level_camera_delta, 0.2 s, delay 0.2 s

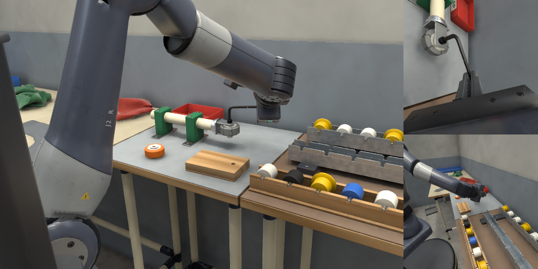R 140 272 857, 4 50 86, 3 -87 50, 5. Base. Camera 384, -2 37 93, 100 5 0

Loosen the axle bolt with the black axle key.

R499502503500496500495
